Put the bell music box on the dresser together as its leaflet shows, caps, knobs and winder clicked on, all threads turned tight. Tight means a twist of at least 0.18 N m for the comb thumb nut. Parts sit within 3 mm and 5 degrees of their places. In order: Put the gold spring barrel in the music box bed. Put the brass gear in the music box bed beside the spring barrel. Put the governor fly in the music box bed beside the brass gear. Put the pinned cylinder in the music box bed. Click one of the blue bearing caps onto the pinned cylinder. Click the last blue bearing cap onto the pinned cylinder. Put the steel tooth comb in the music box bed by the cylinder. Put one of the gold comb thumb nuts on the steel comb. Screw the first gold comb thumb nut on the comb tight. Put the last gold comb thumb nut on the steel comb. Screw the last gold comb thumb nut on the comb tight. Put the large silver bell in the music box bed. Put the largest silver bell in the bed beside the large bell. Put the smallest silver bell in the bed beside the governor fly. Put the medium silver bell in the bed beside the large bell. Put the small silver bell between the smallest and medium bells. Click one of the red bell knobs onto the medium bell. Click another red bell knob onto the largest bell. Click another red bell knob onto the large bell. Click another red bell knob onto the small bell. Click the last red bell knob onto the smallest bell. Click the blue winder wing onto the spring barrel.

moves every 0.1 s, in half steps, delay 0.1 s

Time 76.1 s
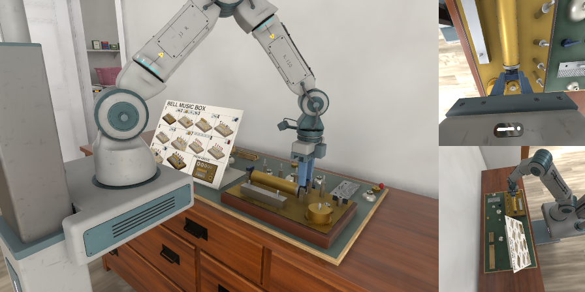C518 R559587428500600500567500574029e501461434

R500510500
R500510500
R500508500
R500500500
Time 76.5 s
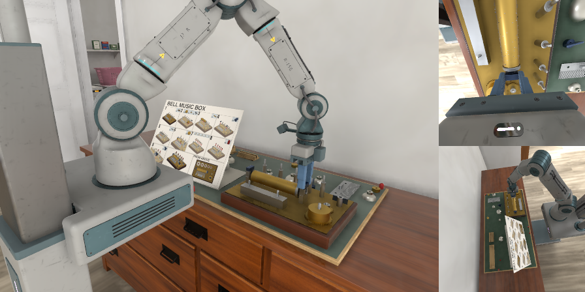C518 R559589428500600500567500574029e502462434

hold
hold
hold
hold
hold
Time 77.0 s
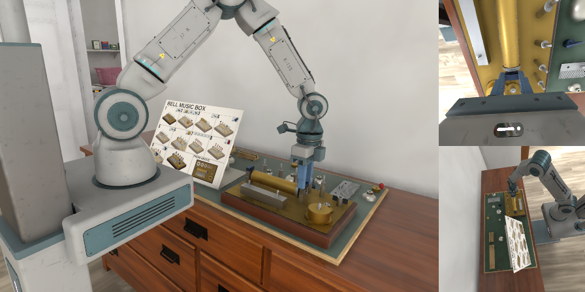C518 R559588428500600500567500574029e502462434

R500516500
R501530499
R500532500
R501526499
R500512500
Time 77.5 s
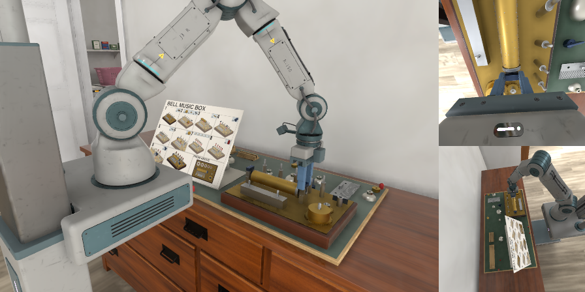C518 R559589428501600500567499574029e503463434

R500498500
R500496500
hold
hold
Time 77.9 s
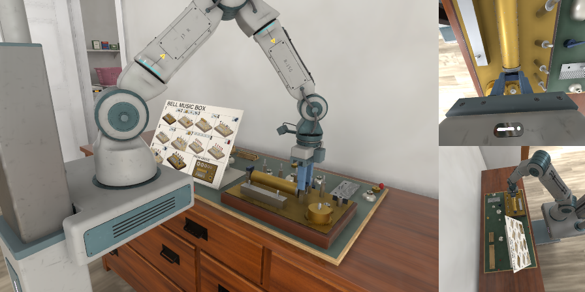C518 R559589428500600500567500574029e502463434

R500500500
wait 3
R500500500500500500512
hold
hold
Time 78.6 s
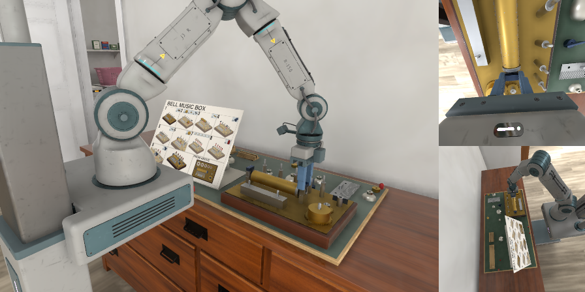C518 R559589428501600500567500574037e502463434

hold
R500492500
R500476500
R503460503500504500500
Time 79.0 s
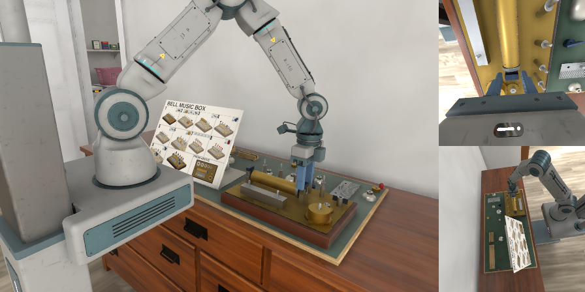C518 R559588428500600500567500574041e502462434

R512452511501512501500
R524458521504524504500
R541476536507538505500
R553494546508550506500
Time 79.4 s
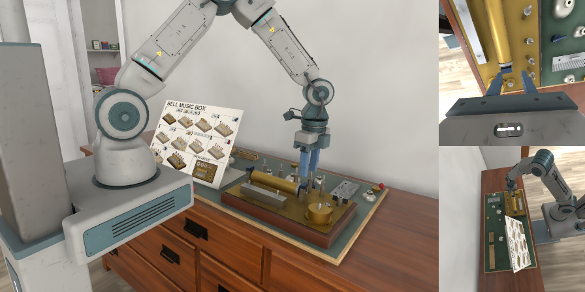C518 R563579432499600502577500564041e498460435

R560504554508558506500
R564506556510562505500
R564508556511562503500
R564512556513562502500
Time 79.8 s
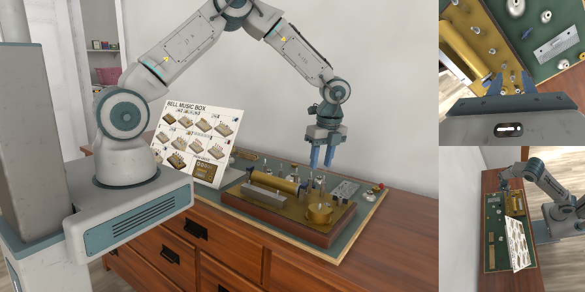C518 R576580443497600509597500526041e505468441

R565526554513562499500
R565538554511560498500
R565544554511560498500
R565546554512562495500
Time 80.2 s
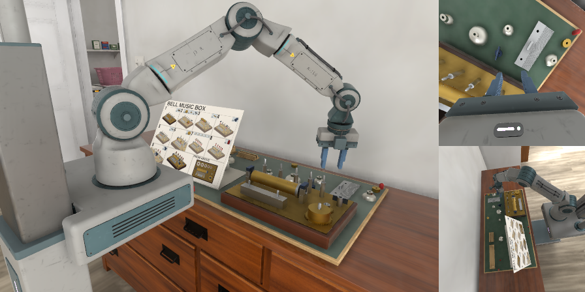C518 R590586455503598517598500480041e512480445

R564546553512562495500
R558544550509556495500
R548544541506544495500
R533538527506530495500
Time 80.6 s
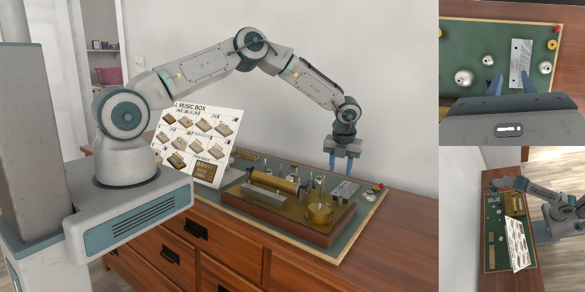C518 R603596466514597520581501441041e517494451

R515528511503516497500
R504518502
hold
hold
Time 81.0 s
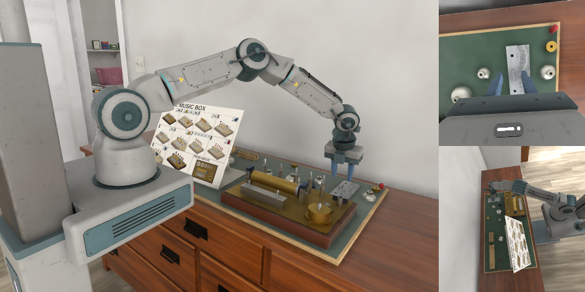C518 R606601468518596520574500433041e518501453

hold
hold
R502516496
R503530494
R503534494500502500500
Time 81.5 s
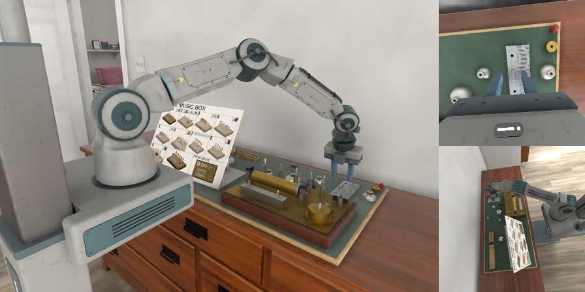C518 R606603468518596520574500433041e519502453

R503526497
R499514499
hold
hold
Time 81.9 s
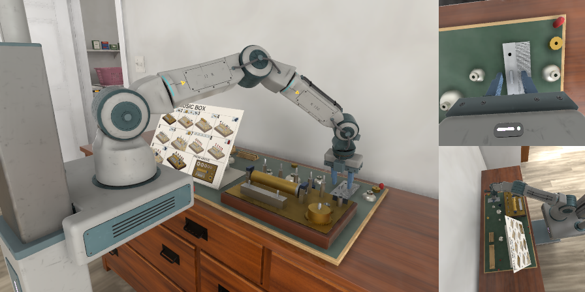C518 R606608467518596520574500432041e520505453

hold
R500500500500500500460
hold
hold
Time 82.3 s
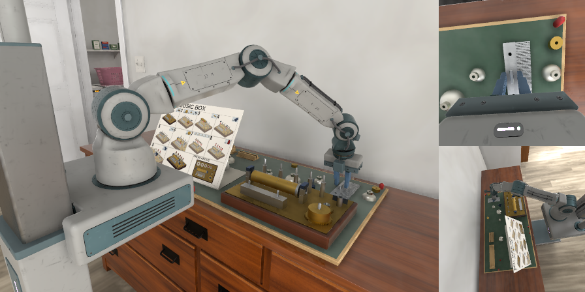C518 R606608467518596520574500432009e520505453

hold
R500490500500498500500
R499474501
R491462502501490499500
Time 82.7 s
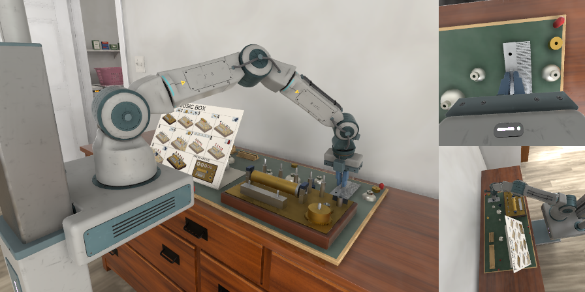C518 R606607467518596520574500433007e520505453

R477462505501478499500
R467466503500470500500
R459464502499466501500
R453462499500462500500
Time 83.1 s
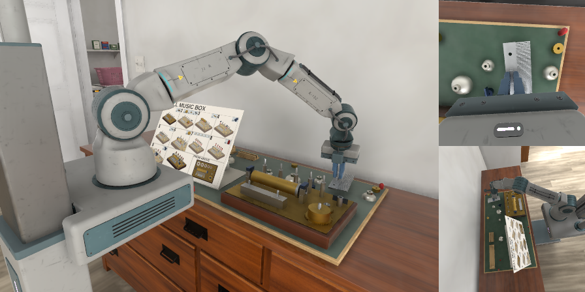C518 R601599468515596523584500446007e518497451

R451460496500462500500
R451458491500462500500
R447454489500462500500
R443452484500462500500
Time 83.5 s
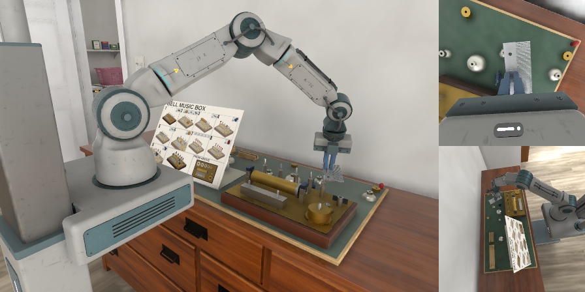C518 R590591467508596527596500473007e514485448

R442448480499462501500
R440452476499462501500
R438460473500462500500
R434474468500462500500
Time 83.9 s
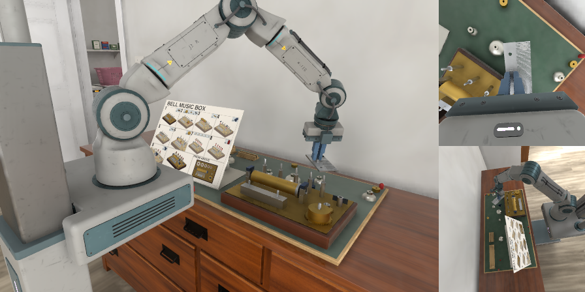C518 R577580463500596528600500501007e507472443

R431486465500462500500
R430496461499462501500
R428498457499462501500
R424498455500462500500
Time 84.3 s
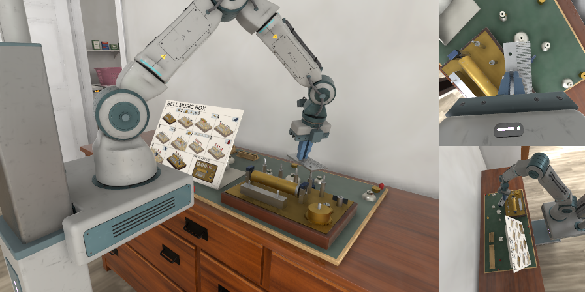C518 R562578455492596526595500530007e501463437

R420498451500462500500
R419498446499462501500
R418498442499462501500
R418502442500464500500
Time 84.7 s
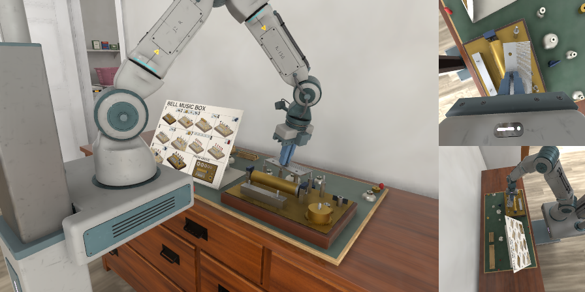C518 R545577444485596523583500556007e495456431

R423504445500468500500
R441516456499476501500
R465532473499484501500
R482538486
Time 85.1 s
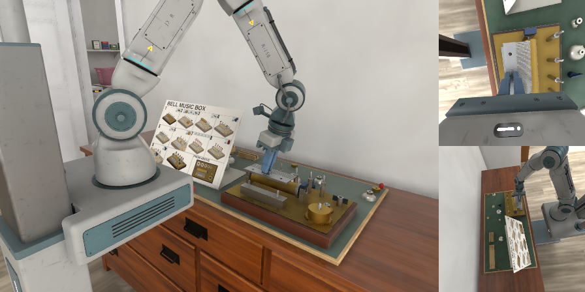C518 R530580434481596519569500572007e491451425

R493530495500498500500
R499516499
hold
hold
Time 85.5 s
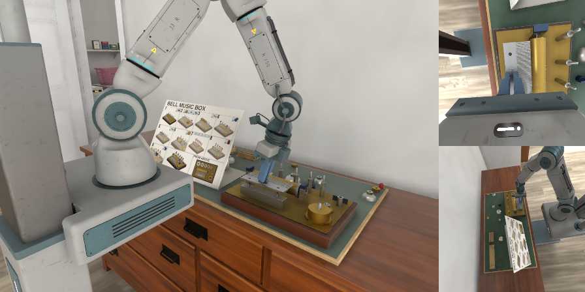C518 R529585433480596518567500574007e494453425

hold
hold
R500500500
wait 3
R500500500501500501500
R501500501503498503500
R501504501503498503500
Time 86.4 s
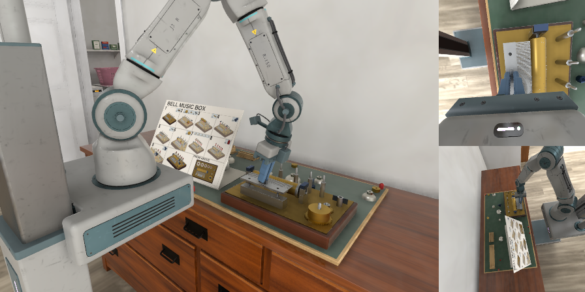C518 R529586433479596519567500574007e495454425

R500508500
R500510500
R500510500
R501510499
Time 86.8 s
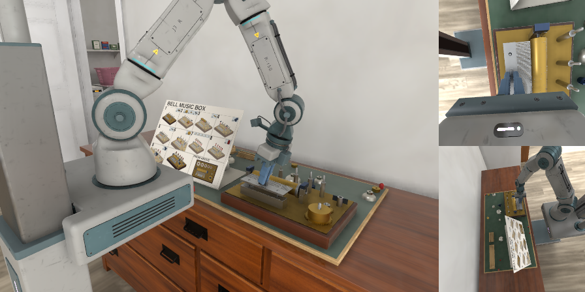C518 R529588433478596520567500574007e497455424

R499510499
R500510500
R500510500
R500510500
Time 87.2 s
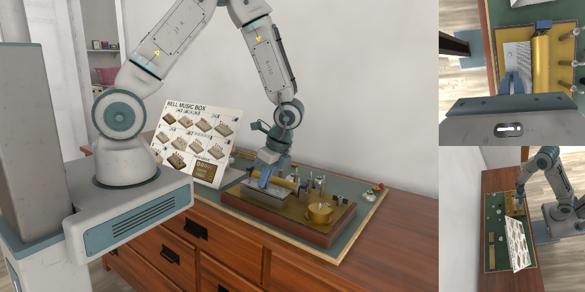C518 R529590433478596520567500574007e498456424

R500510500
R500510500
R500498500
hold
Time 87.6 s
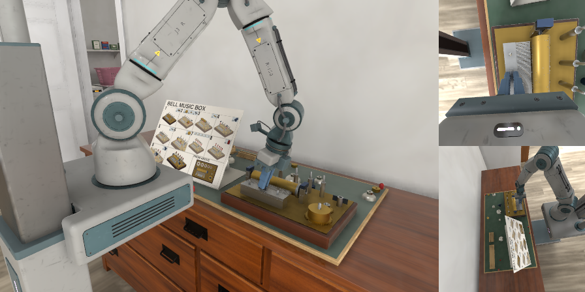C518 R529591433479596520567500574007e499457425

hold
hold
R500500500
hold
R500500500500500500539
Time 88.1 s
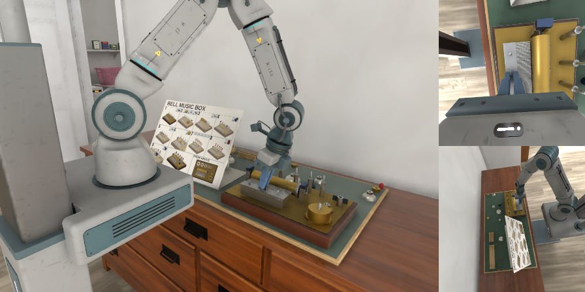C518 R529591433478596520567500574007e499457424

hold
hold
hold
R500494500
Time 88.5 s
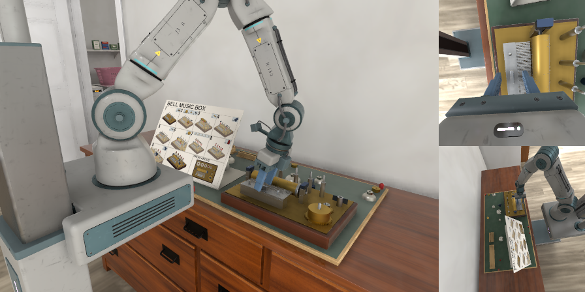C518 R529591433478596520567500574046e499457425

R499476499
R504460502500504500500
R515452505501508501500
R533458510503516503500
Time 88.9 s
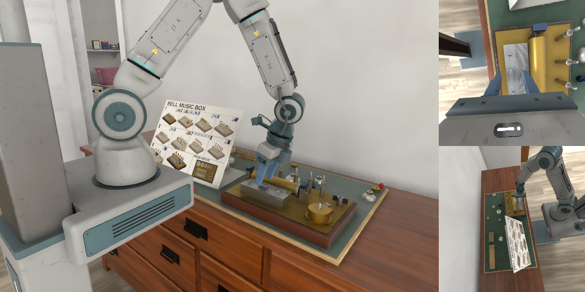C518 R530585433479596520568500573046e496455424

R554476515503526503500
R567490520503534503500
R574498522506536503500
R575498521506536503500
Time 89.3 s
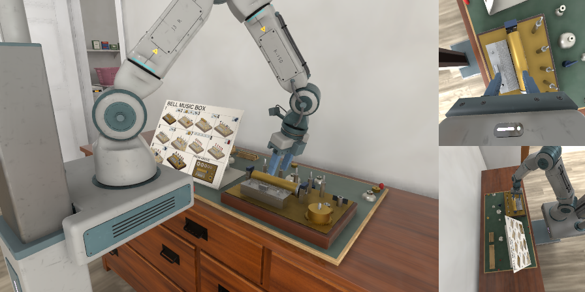C518 R542580437481595526582500557046e496455425

R575498521504538502500
R577500522506538500500
R575500524507538502500
R577498522507538502500
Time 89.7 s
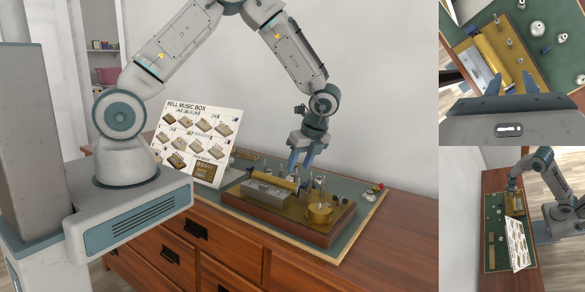C518 R558580441488593534595500532046e503461426

R577498522506538500500
R577500522504538499500
R577502522504538499500
R575504521507538499500
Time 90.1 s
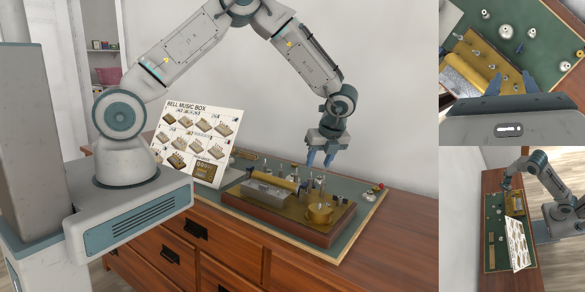C518 R575580446498592540600500504046e509467428

R575514521507538499500
R575522521506538497500
R577524522504536499500
R577522522504536499500
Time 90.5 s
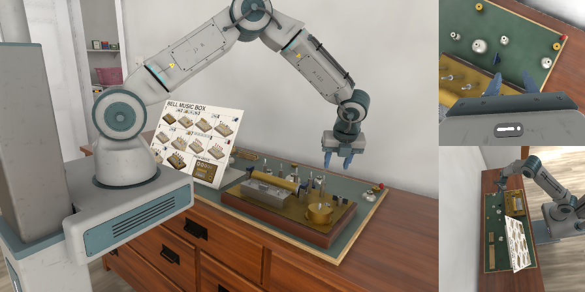C518 R592583450510590542597500476046e515476430

R577524522506538497500
R575524521504538496500
R575524521504538496500
R577524522504538496500
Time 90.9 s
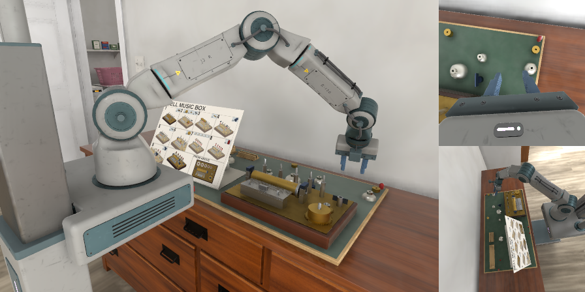C518 R609589455523588541586501450046e520487434

R577524522504538496500
R575524521503538494500
R575524521503538494500
R568524519503534494500
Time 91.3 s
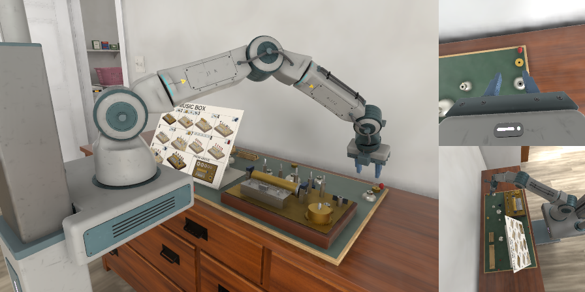C518 R625594459536586535569500427046e525500438

R556530517503526494500
R539532510502518496500
R520528504500510497500
R504518502
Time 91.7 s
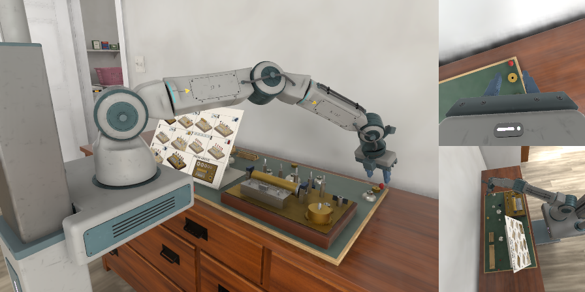C518 R636600462544585529555500416046e528516441

R499508499
hold
hold
hold
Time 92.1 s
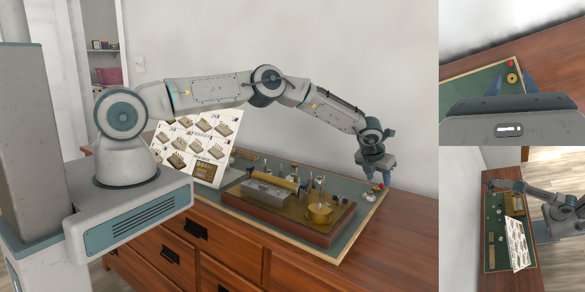C518 R636602462545585529554500416046e528518441

R497516500
R497532500
R499536499
R500528500
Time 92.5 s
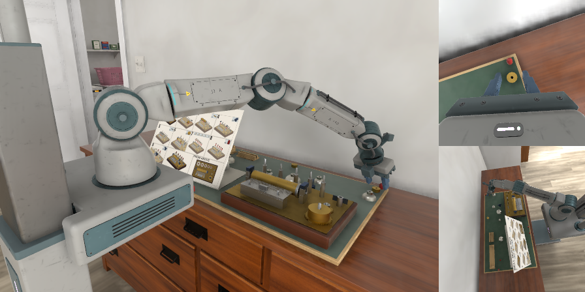C518 R635607462545585529554500416046e528520441

R500516500
hold
hold
hold
R499500501500500500460
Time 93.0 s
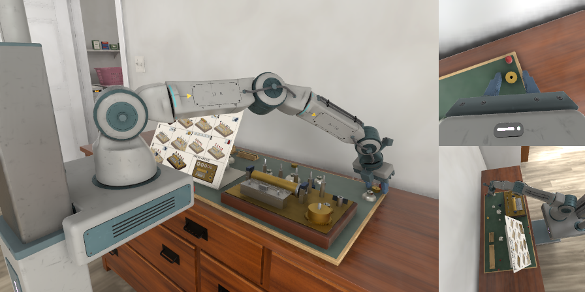C518 R635609462545585529554500416046e529523440

R499500501500500500460
R500500500500500500469
hold
R499490499
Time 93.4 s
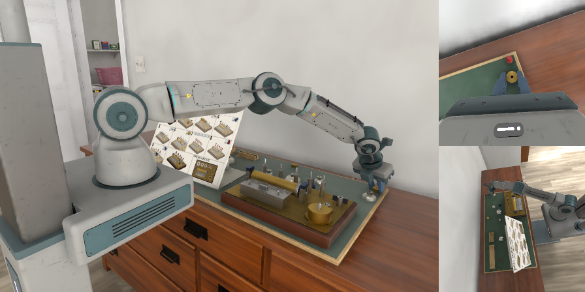C518 R635610462545585529554500416023e529523440

R500472500
R486458494500496500500
R460458482500488500500
R435456473500480500500
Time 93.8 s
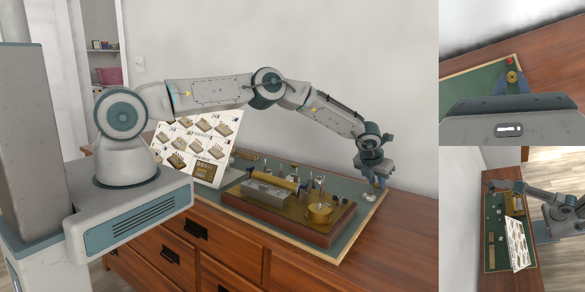C518 R634605462545585529555500417023e528517441

R417454465499474501500e477386475
R405454464500470503500e472390463
R401454463501470501500e470398455
R400454461500468500500
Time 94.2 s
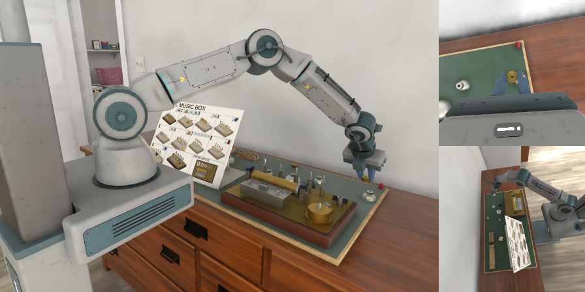C518 R618595455539585537569500428023e523493435

R401454460499468501500
R401454460500468503500
R401454460500468503500
R401462460500468500500
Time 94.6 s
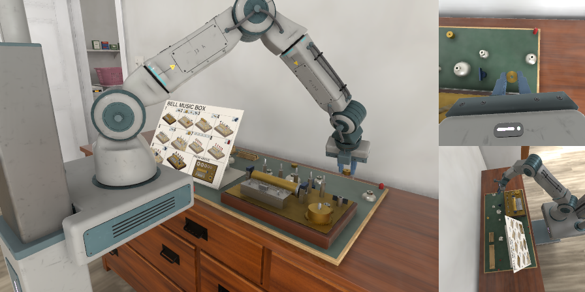C518 R596585447529585544584500446023e515474425

R403476461500470500500
R401488460500468503500
R396496457500466503500
R393500457499466501500
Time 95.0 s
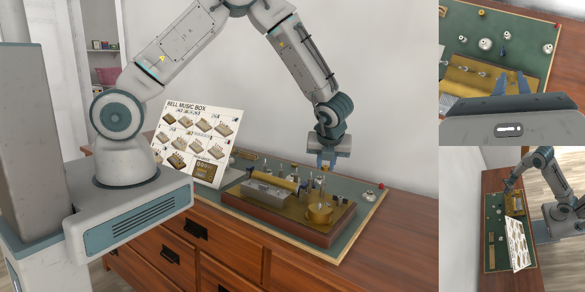C518 R575579439518585550594499466023e506462417

R390500456499466501500
R394502458500468503500
R403504458501470501500
R422516465500474500500
